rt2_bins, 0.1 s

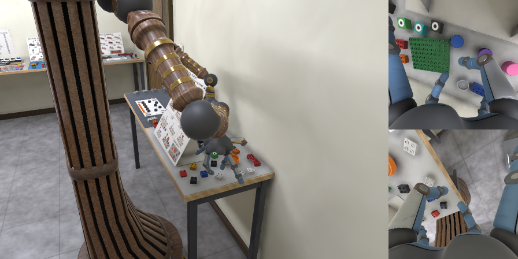R 396 -271 118, 0 0 -100, -96 -27 0, 41, tips 0 -31 179, 146 0 157, 0 30 179, -145 0 159. L 577 201 79, -15 -27 -95, -88 48 0, 41, tips 0 30 179, 146 0 157, 0 -30 179, -146 0 157. Base. Camera -112 -1227 864, 34 82 -45, 92 -38 0

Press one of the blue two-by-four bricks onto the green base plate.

0 128 128 128 128 128 128 201 128 128 128 128 128 128 128 128 128 128 128 128 137 143 125 137 124 142 202 128 128 128 128 128 128 128 128 128 128 128 128 128 128 128
